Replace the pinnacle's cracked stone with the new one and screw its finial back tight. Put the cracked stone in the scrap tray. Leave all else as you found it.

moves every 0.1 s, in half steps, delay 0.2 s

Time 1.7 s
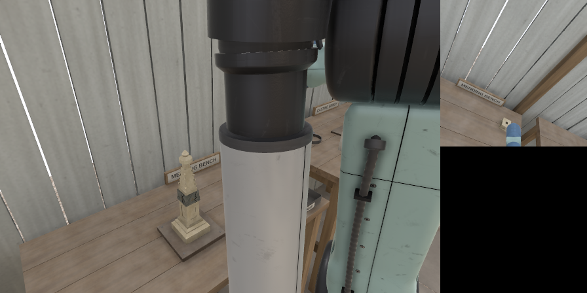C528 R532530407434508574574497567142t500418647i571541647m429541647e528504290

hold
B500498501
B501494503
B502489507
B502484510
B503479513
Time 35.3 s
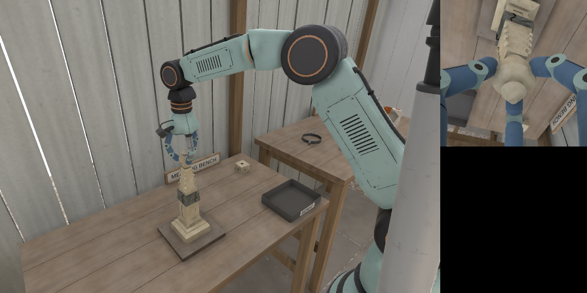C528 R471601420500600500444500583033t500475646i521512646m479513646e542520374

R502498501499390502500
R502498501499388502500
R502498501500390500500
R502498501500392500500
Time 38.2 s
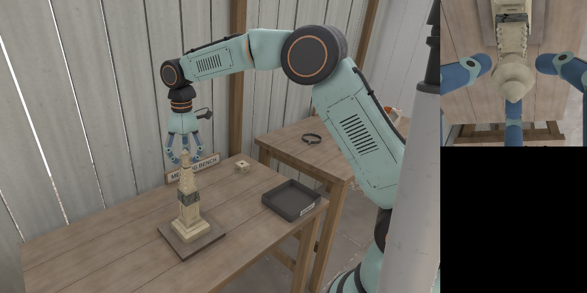C528 R471600420500600500500500400047t500468646i527516646m473516646e542521374

R500500500501610498500
R500500500502608499500
R500500500502608499500
R500500500500608500500
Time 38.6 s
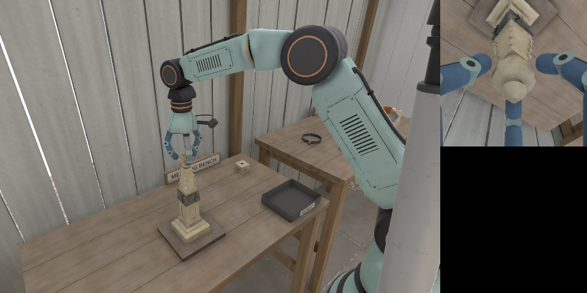C528 R471600420500600500426500433047t500469647i527516646m472516646e542521374

R500500500500610500500
R500500500501610498500
R500500500501610498500
R500500500500608500500
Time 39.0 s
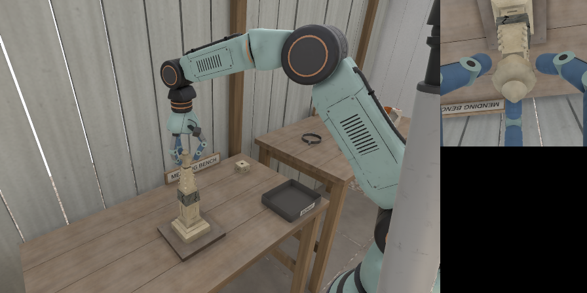C528 R471600420500600500400500509047t500469647i527516646m472516646e542520374

R500500500500610500500
R500500500501610498500
R500500500501610498500
R500500500501610498500
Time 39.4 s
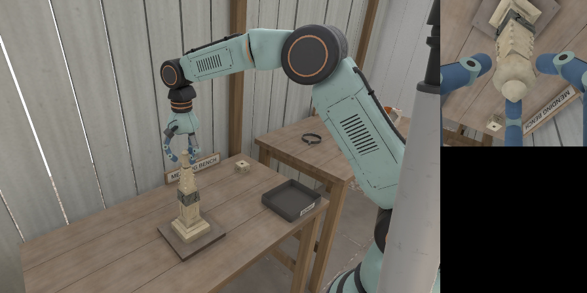C528 R471600420500600500439500580047t500469647i527516646m472516646e542520374

R500500500500610500500
R500500500502610501500
R500500500502608499500
R500500500501608498500
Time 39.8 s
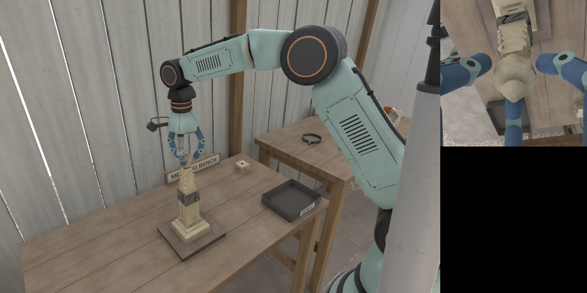C528 R471601420500600500519500598047t500469647i527516646m472516646e542521374

R500500500501610498500
R500500500501610498500
R500500500500608500500
R500500500500610500500
